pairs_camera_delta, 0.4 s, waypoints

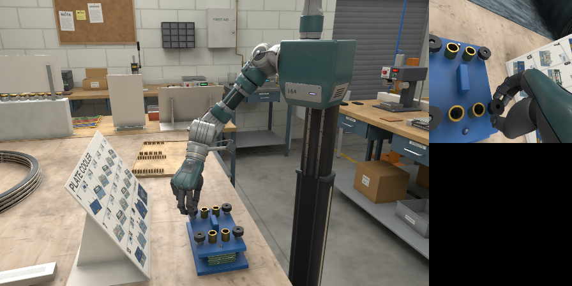R -64 187 875, 1 95 31, -41 29 -86, 20, tips 14 31 123, 25 68 125, 6 64 124, -10 41 57, -21 41 52. Base. Camera 545, 0 -95 -32

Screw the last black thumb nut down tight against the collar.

position x=+1 y=-2 z=-1 rotation rx=+0.0 ry=+14.1 rz=+5.2 grip=+4 thumb thumb_x=-1 thumb_y=-2 thumb_z=+0 index index_x=+0 index_y=+2 index_z=+1 middle middle_x=+1 middle_y=+3 middle_z=+1 ring ring_x=+0 ring_y=+0 ring_z=+1 little little_x=+0 little_y=+0 little_z=+0 | base forward=+0 left=+0 turn_left=+0.0
